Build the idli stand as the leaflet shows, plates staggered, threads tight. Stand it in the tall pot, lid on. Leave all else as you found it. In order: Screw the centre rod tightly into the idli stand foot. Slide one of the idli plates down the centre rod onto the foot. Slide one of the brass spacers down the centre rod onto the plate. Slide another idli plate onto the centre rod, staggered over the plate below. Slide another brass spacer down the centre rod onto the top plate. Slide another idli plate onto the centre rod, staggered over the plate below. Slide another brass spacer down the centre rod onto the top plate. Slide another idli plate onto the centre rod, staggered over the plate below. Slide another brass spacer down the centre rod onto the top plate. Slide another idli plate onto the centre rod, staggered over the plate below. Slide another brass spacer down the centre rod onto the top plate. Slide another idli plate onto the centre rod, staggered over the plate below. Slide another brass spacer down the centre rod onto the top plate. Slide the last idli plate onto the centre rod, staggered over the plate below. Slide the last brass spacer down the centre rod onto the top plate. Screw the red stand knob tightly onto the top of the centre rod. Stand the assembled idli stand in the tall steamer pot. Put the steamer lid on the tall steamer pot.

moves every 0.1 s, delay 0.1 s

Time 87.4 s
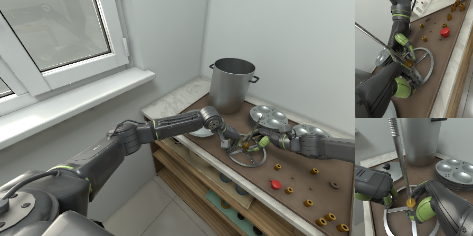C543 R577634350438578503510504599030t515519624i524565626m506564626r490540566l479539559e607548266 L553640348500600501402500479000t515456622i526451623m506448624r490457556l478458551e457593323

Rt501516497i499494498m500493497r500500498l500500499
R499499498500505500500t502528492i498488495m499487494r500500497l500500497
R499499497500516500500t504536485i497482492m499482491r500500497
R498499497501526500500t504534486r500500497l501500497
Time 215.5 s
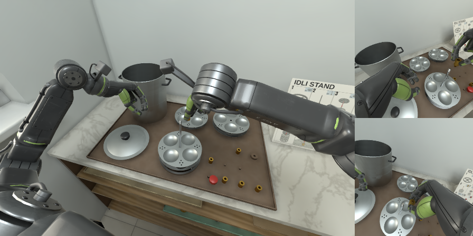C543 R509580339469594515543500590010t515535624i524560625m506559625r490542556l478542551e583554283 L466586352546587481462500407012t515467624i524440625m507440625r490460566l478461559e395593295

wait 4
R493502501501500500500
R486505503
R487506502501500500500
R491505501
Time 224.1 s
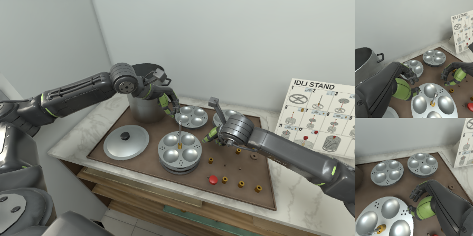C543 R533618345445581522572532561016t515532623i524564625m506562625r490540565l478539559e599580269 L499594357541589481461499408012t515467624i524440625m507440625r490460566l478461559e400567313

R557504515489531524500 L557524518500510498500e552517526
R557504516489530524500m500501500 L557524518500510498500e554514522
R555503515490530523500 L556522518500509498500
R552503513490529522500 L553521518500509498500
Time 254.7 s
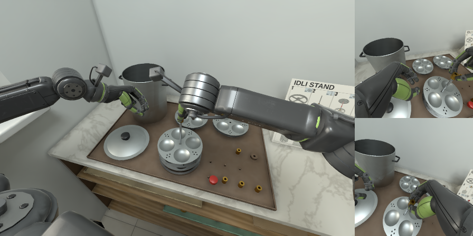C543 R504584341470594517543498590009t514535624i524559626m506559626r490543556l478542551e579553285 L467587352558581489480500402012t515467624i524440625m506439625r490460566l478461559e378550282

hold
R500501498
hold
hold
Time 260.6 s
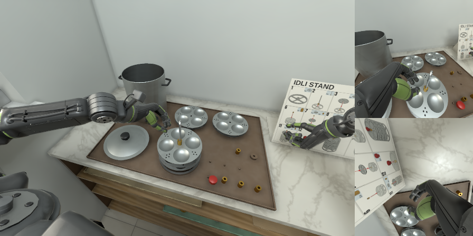C543 R613611350465543583517590461019t515530624i524564625m507564626r490541566l479539560e619579245 L488599344558581488480500402012t515467624i524440625m506439625r490460566l478461559e384560296

R501499498 B501480545
B501475556
B502474557
L500499498 B502476551
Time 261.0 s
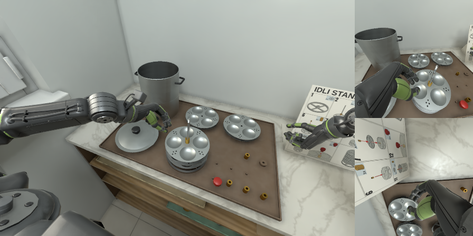C543 R613611350465542583517591461019t515530624i524564625m507564626r490541566l479539560e618579243 L488599343558581488480500402012t515467624i524440625m506439625r490460566l478461559e385560299

B501482538
B500491521
hold
hold
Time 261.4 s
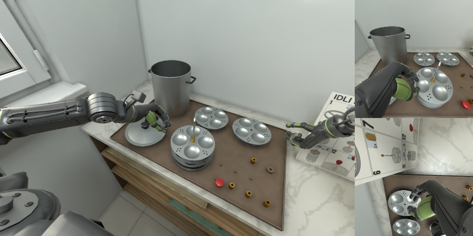C543 R612611350465542583516591461019t515530624i524564625m507564626r490541566l479539560e617579246 L487599344557581489480500402012t515467624i524440625m506439625r490460566l478461559e382560296

hold
hold
hold
hold
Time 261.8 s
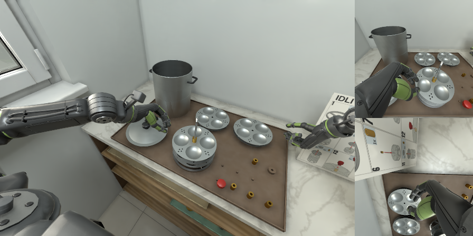C543 R612611350465543583517590461019t515530624i524564625m507564626r490541566l479539560e619579246 L488599343558581488480500402012t515467624i524440625m506439625r490460566l478461559e384560295

hold
hold
R499500499 L501498500
R499507499 L507494502500499500500
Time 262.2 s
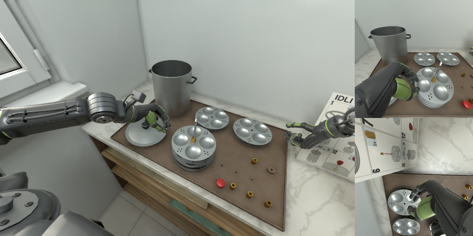C543 R612611350465542583517591461019t515530624i524564625m507564626r490541566l479539560e619579246 L488599343558581488480500402012t515467624i524440625m506439625r490460566l478461559e384560295

R499516500 L516490506500497501500
R499525501 L530483512500495501500
R499529502 L542476517501493501500
R498528503 L550475521501491502500
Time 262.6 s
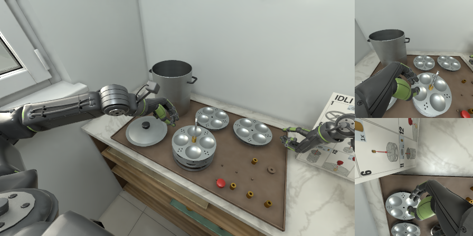C543 R612619351465543583517590461019t515530624i524564625m507564626r490541566l479539560e618582246 L498594348558581491486500401012t515467624i524440625m506439625r490460566l478461559e391565304

R498522503 L554477522501490502500
R498515502 L557482522500490502500e570504541
R498508501 L558487523500491502500e571498532
R498504500 L559494524501491502500e573496524
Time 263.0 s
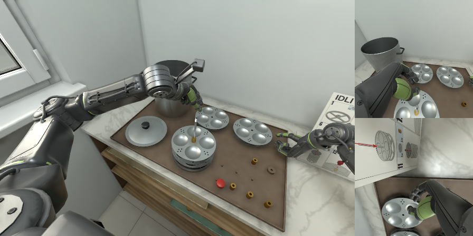C543 R611629352465542583517591461019t515530624i524564625m507564626r490541566l479539560e615586246 L521585359556583499500499400012t515467624i524440625m506439625r490460566l478461559e418571324

L559502524501490502500e570499515
L557512523501490501500e567501507
L554522522501490501500e563504500
L548534521501490501500e558507495
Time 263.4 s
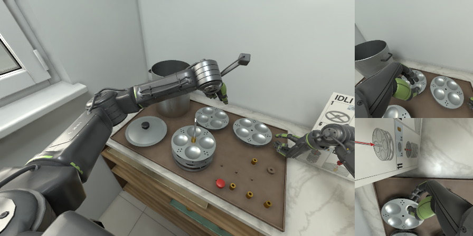C543 R610630353465543583517591461019t515530624i524564625m507564626r490541566l479539560e614587247 L547589370553585507514499401012t515467624i524440625m506439625r490460566l478461559e449570332

R499498499 L543542519500490501500
L538545517500491501500
L534546514501492501500
L528542512501493501500
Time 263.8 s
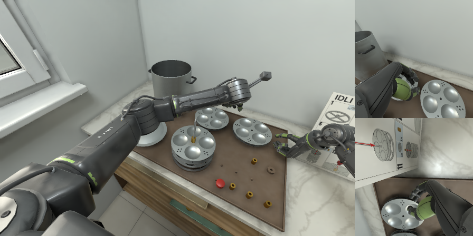C543 R610629353465543583517591461019t515530624i524564625m507564626r490541566l479539560e614587247 L566607378549586514528499404012t515467624i524440625m506439625r490460566l478461559e473574327

L523538510501494500500e541503480
L515533505500496500500e531498484
L508526502500498500500e521499487
L502520500e513502491
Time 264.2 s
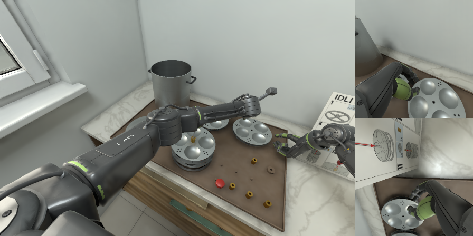C543 R610629353465542583517591461019t515530624i524564625m507564626r490541566l479539560e614586247 L575623382546587517535500406012t515467624i524440625m506439625r490460566l478461559e489575320

L500513499e508503493
L499507498e505501496
hold
hold
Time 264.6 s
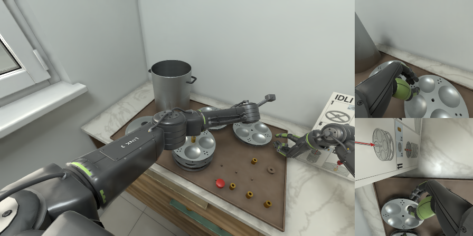C543 R610629353465543583517591461019t515530624i524564625m507564626r490541566l479539560e614586247 L576628381547587518536500407012t515467624i524440625m506439625r490460566l478461559e493576317

hold
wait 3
R497499499 L496499500
R496498500 L495499500
hold
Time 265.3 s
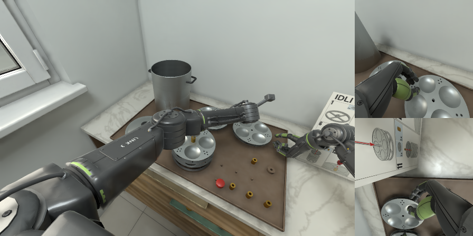C543 R610629353465542583517591461019t515530624i524564625m507564626r490541566l479539560e614586247 L576628382547587518536500407012t515467624i524440625m506439625r490460566l478461559e493576318

hold
R499499499
hold
L498501499
L496507499
L495512499
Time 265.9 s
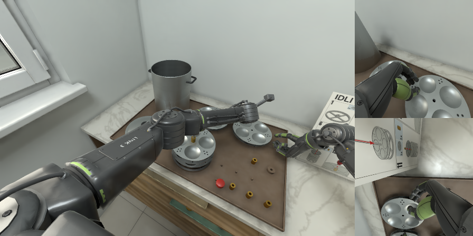C543 R610629353465542583517591461019t515530624i524564625m507564626r490541566l479539560e614586247 L575628382547587518536500407012t515467624i524440625m506439625r490460566l478461559e492576318

L495512499
L497509499
L498507499
L498506499
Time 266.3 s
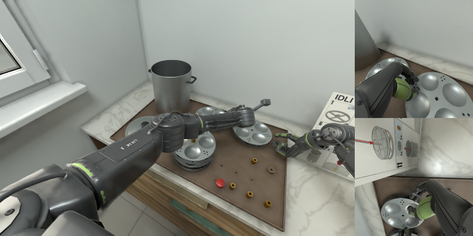C543 R610629353465543583517591461019t515530624i524564625m507564626r490541566l479539560e614586247 L574634382547587518536500407012t515467624i524440625m506439625r490460566l478461559e492579317

L498505499
L498505499
hold
hold
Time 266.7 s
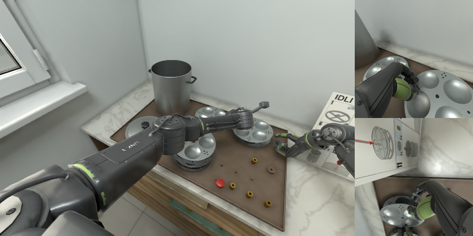C543 R610629353465542583517591461019t515530624i524564625m507564626r490541566l479539560e614587247 L574636382547587518536500407012t515466624i524440625m506440625r490460566l478461559e493580316

hold
R497503504
R496507509500501500500 Lm501500500
R495507511
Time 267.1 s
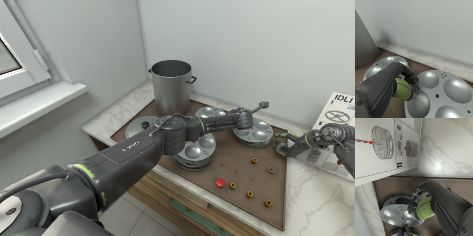C543 R610630354465542583517591461019t515530624i524564625m507564626r490541566l479539560e613587248 L574636382547587518536500407011t515466624i524440625m506439625r490460566l478461559e493580316

R494503512501501500500t500503501i500495500m500494500 Lt499501500
R494501511
R495500509t500504500i500494500m500494499
R497499505t500506500i500494500m500494500 Lt499501500m499500500
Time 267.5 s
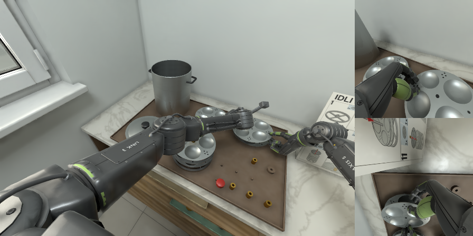C543 R608632359466542584516591461013t515532625i524560626m507559626r490541566l479539560e610587253 L574636382547587518536500407012t515466624i524440625m507440625r490460566l478461559e493580316

Rt499506500i500494500m500494500
Rt499505500i500494500m500495500
Rt500504498i499498499m499498499 L499500498
Rt502518492i498493496m499492495r500500498l500501498 L499495498
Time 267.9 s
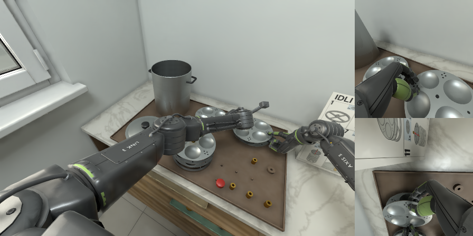C543 R607632360466542584516591461001t515537625i524553626m507553626r490541566l479539560e609587254 L574636382547587518536500407012t515467624i524440625m506440625r490460566l478461559e493580316

Rt504530485i497487493m498486491r500500497l500500497 L498489499
Rt505535481i496484492m498482489l501500497 L498484499
Rt505533482r500500497l501500497 L498485498
Rt504533482i494484492m495482489r500500497 L498490498
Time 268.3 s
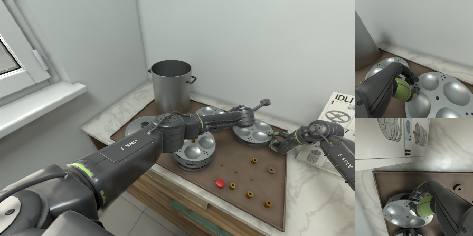C543 R607633360466542584516591461000t516541623i525551624m509552625r490541563l479539557e609587254 L574633382546587518536500407012t515467624i524440625m506440625r490460566l478461559e492578317

Rl500500498
Rt505533482r500500497l500500498
hold
Ri497482491r500501497l500501498 L498499499
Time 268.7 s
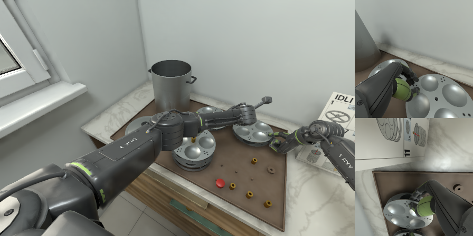C543 R607633360466542584516591461000t515541623i522552625m507552625r491540560l479539554e609587254 L574631382547587518536500407012t515467624i524440625m506440625r490460566l478461559e491578318

hold
L496493500
Ri494483492m497481488r499501499l500501499 L494482501
R499496499502500501500 L492468501501503499500
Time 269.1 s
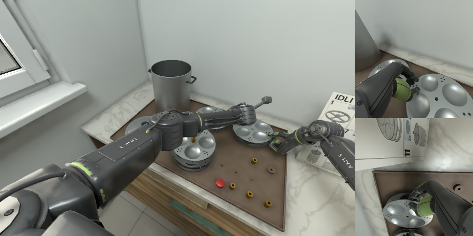C543 R607632360466542584516591461000t516541623i525551624m508553625r491541557l479540552e609587254 L574630382547587518536500407012t515467624i524440625m506440625r490460566l478461559e491577318

R500491498506500502500 L490455500500507499500e477479517
R500483496511500505500r500501499l500501499 L481450497500511499500
R500474495518500507500 L467453493500514499500
R499467496521500508500 L452463490499515498500
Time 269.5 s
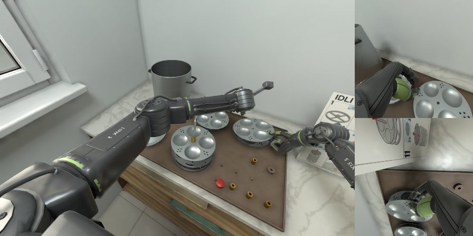C543 R607629359464532588512595470000t515541623i525550625m506552625r490542556l478541551e611589249 L570612382549586514527500404012t515467624i524440625m506440625r490460566l478461559e479570326

R497461501521500509500 L440473488499516498500e425494514
R490461502517498507500 L432482487499516498500e419496505
R482464498511495505500 L430486486499515498500e421497496
R474465491506492503500 L430487485499514498500e423497487
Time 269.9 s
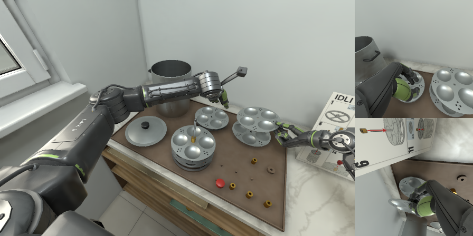C543 R606612360461502592501600499000t515540624i525550624m506552625r490543556l478542551e615592240 L546599377554584502504500400012t515467624i524440625m506440625r490460566l478461559e447567332

R466465484503489501500 L431487485499515498500e427492480
R461464481501488501500 L432487485499515498500
R460466480500488500500 L434486486499514498500
R461467480500488500500 L438488487499513498500
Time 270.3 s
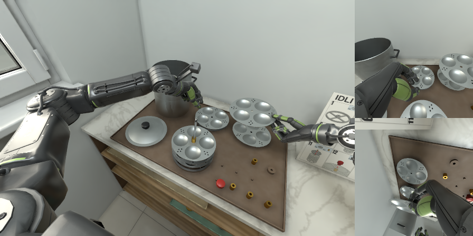C543 R592597354448496586498600504000t515540624i525550624m506552625r490543556l478542551e618590237 L517593370555583490483500402012t515467624i524440625m506440625r490460566l478461559e414564323

R463467481501488500500t507535481m498482489 L446489489499512499500
R466470483501488501500 L456491491499511499500
R470475486500490501500 L465492493500509499500
R473482488500493500500 L475493495500507499500
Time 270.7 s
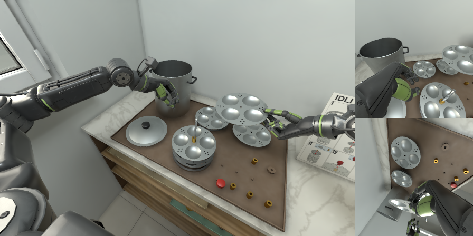C543 R575583346434495575497600504000t515540624i525550624m507552625r490543556l478542551e620586238 L493589365554582480465500406012t515467624i524440625m506440625r490460566l478461559e395561310

R476489491500496500500 L484494496499506499500
R480495493500498501500 L491496497
R485498495 L497498498500502500500
R491499497
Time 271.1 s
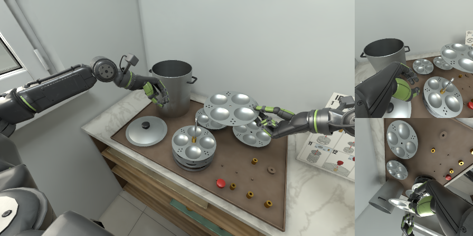C543 R564578342429496570497600503000t515540624i525550624m507552624r490543556l478542551e619584241 L484586364554581475458500409012t515467624i524440625m506440625r490460566l478461559e391559305

hold
hold
hold
hold
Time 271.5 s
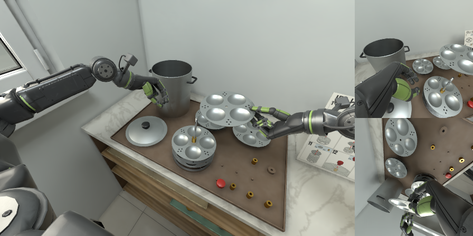C543 R561578341429496570497600503000t515540624i525550624m507552625r490543556l478542551e619585241 L484586364553581475457500410012t515467624i524440625m506440625r490460566l478461559e391560305

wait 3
R502499498 L502499498
L503499498
hold
hold
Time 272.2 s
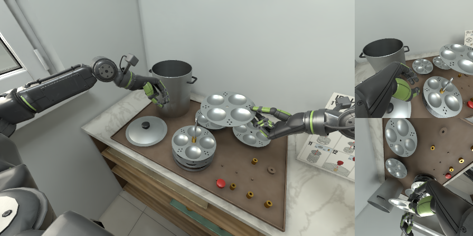C543 R562578341429496570497600503000t515540624i525550624m507552624r490543556l478542551e619585241 L485586364553581475457500410012t515467624i524440625m506440625r490460566l478461559e391560305

R499499498i494484491
R493499497
R485499495
R475498494
R467499493
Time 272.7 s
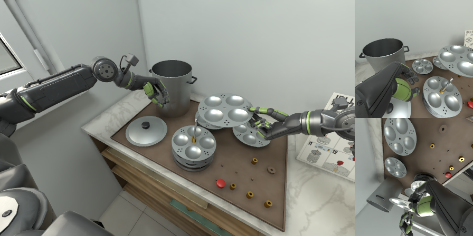C543 R558579340429496570497600503000t515540624i523550624m507552624r490543556l478542551e618585241 L485586364553581475457500410012t515467624i524440625m506440625r490460566l478461559e391560305

R464499492
R466499492
R472502493
R479504494
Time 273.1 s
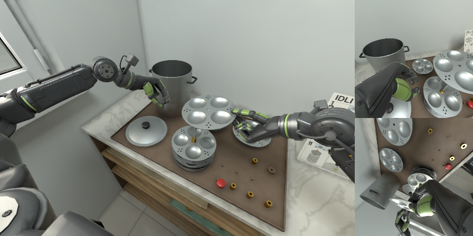C543 R543579338429496570497600503000t515540624i523550624m507552624r490543556l478542551e615587246 L485586364553581475457500410012t515467624i524440625m506440625r490460566l478461559e391560305

R486504495
R491502497
R495501497
R499500498
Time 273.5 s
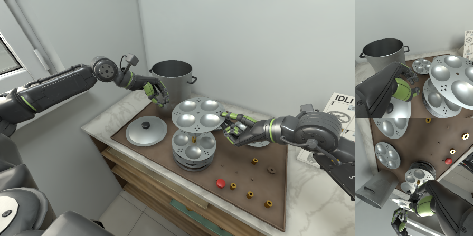C543 R536581337429495570497600503000t515540624i523550624m507552624r490543556l478542550e613588249 L485586364553581475457500410012t515467624i524440625m506440625r490460566l478461559e391560305

hold
hold
hold
R501503499501500501500
R501507500501500502500
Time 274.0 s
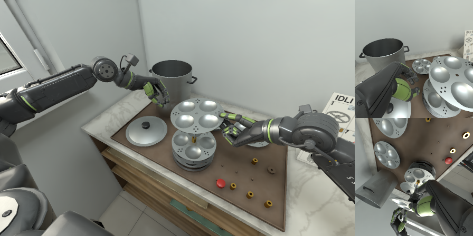C543 R536581336429495570497600503000t515540624i523550624m507552624r490543556l478542550e613589249 L485586364553581475457500410012t515467624i524440625m506440625r490460566l478461559e391560305

R502509500500500503500
R502510500501500503500
R501510499501500503500
R501508499
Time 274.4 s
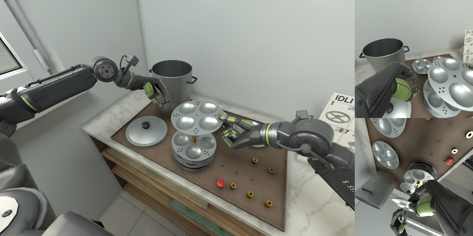C543 R536585337429493570493600504000t515540624i523550624m507552624r490543556l478542551e612592247 L485586364553581475457500410012t515467624i524440625m506440625r490460566l478461559e391560305

R501506499500500501500
R500505499500500501500
R501502500t508536480i496485492m498483490
R501500500
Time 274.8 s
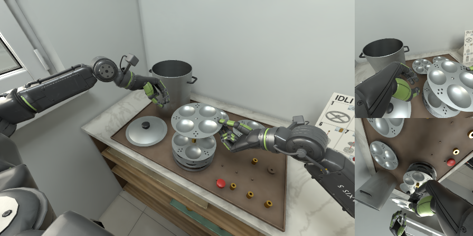C543 R536589337429491570492600504000t515540624i523550624m507552624r490543556l478542550e612594245 L485586364553581475457500410012t515467624i524440625m506440625r490460566l478461559e391560305

R500499499
R499500498
R499500497
R500500496
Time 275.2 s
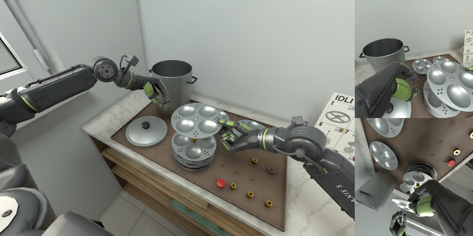C543 R536589338429491570491600504000t515540624i524550624m506552624r490543556l478542550e612594245 L485586364553581475457500410012t515467624i524440625m506440625r490460566l478461559e391560305

hold
R502499499
R502500500
R502500500
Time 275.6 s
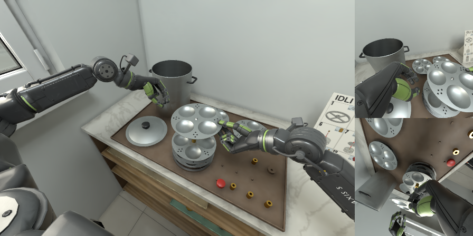C543 R536590337429491570491600504000t515540624i524550624m506552624r490543556l478542550e612594245 L485586364553581475457500410012t515467624i524440625m506440625r490460566l478461559e391560305

R500502499
R499504498
hold
hold
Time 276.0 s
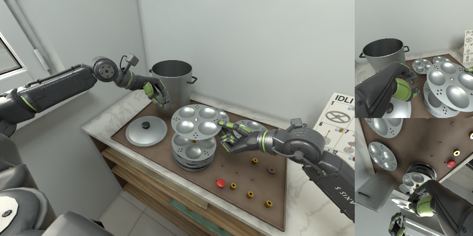C543 R536591337429491570491600504000t515540624i524550624m506552624r490543556l478542550e612595244 L485586364553581475457500410012t515467624i524440625m506440625r490460566l478461559e391560305

hold
R501509499498500498500
R501520499496500496500
R500532498493500493500
